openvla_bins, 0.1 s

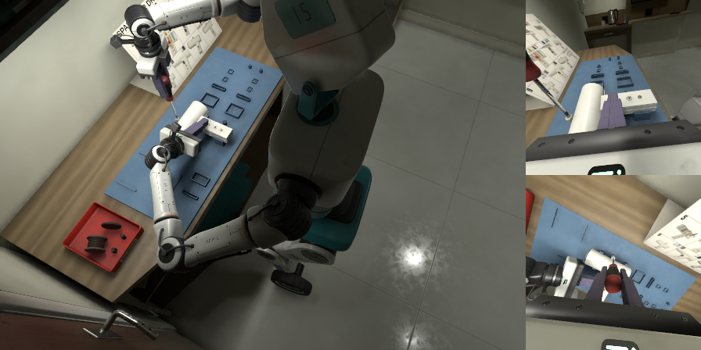R -307 -271 1096, 0 44 90, 14 -89 43, 30. L -205 -183 1209, 40 -52 75, 89 40 -20, 0. Base. Camera 1091, 0 -44 -90

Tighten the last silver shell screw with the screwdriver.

128 128 128 128 148 169 0 128 128 128 128 128 128 1 128 128 128
